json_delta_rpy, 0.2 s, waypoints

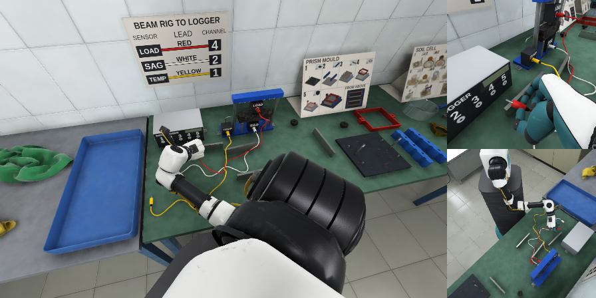R 450 -402 65, 54 -21 -82, -37 -93 0, 1, tips 18 36 106, 18 58 107, 7 45 63, -10 43 55, -22 42 51. Base. Head -55 51. Camera 36 -66 703, 36 -51 -78, -82 -57 0

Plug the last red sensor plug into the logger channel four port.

{"arm": {"position": {"x": 2.5, "y": -1.8, "z": -1.8}, "rotation": {"roll": -0.4, "pitch": -0.7, "yaw": -7.0}, "grip": 0.00, "thumb": {"thumb_x": 1.0, "thumb_y": 5.8, "thumb_z": -2.8}, "index": {"index_x": 0.9, "index_y": -5.0, "index_z": -1.9}, "middle": {"middle_x": 0.0, "middle_y": -0.5, "middle_z": -0.6}, "ring": {"ring_x": -0.4, "ring_y": -0.4, "ring_z": 0.1}, "little": {"little_x": 0.4, "little_y": 0.0, "little_z": 0.0}}, "head": {"pan": 0.1, "tilt": 0.0}}
